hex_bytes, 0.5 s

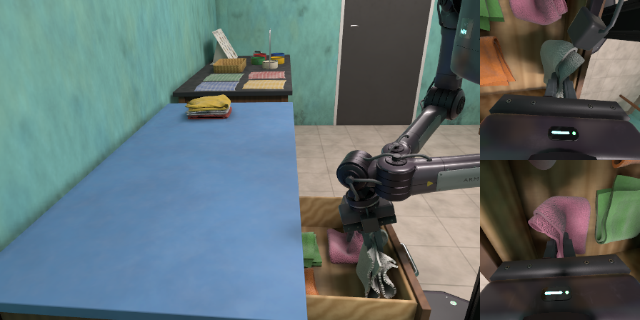R 296 627 835, -17 98 2, -98 -18 12, 11. L 290 533 670, 28 96 -3, 95 -28 -12, 11. Base. Camera 1285, -2 41 91, 100 4 0

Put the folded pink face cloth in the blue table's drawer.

80180284A8237F4801F1F80B6D38A67FA7FD801F11800800800
